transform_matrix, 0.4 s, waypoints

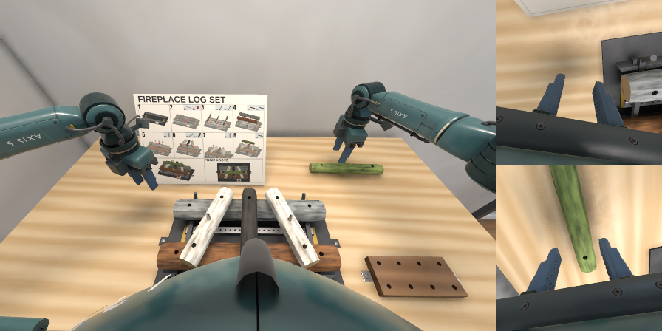R 598 -298 93, 0 0 -100, -100 1 0, 54. L 417 291 133, 0 1 -100, -34 -94 -1, 40. Base. Head 2 46. Camera 110 3 525, 70 2 -72, 3 -100 0
right matrix: -0.014 -1.000 0.001 0.598 -1.000 0.014 0.000 -0.298 0.000 -0.001 -1.000 0.093; gripper: 0.054
left matrix: 0.940 -0.342 0.002 0.417 -0.342 -0.940 0.006 0.291 -0.001 -0.006 -1.000 0.133; gripper: 0.040
base: 0.000 0.000 0.000
head: 0.034 0.802

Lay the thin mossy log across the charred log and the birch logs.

right matrix: -0.007 -1.000 0.010 0.599 -1.000 0.007 0.001 -0.303 -0.001 -0.010 -1.000 0.022
left matrix: 0.940 -0.342 0.001 0.417 -0.342 -0.940 0.006 0.291 -0.001 -0.006 -1.000 0.133
